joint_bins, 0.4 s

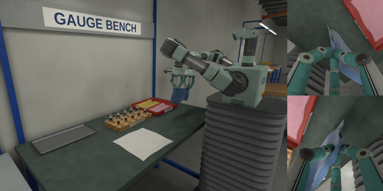R joints 112 32 -98 113 -101 94 48, 440 -92 1073, 4 12 -99, -100 -3 -5, 5, tips 0 -9 146, 9 7 147, -9 8 147. L joints 124 27 -107 110 -95 94 39, 443 93 1105, 9 1 -100, 98 -17 9, 5, tips 0 7 146, 10 -7 147, -9 -7 147. Torso joints 372. Base. Camera -192 1156 1372, 64 -72 -26, -75 -67 0

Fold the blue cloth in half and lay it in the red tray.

143 114 122 119 128 141 95 0 128 128 128 128 128 128 128 128 128 112 147 136 139 127 109 154 0 128 128 128 128 128 128 128 128 128 128 128 128 128
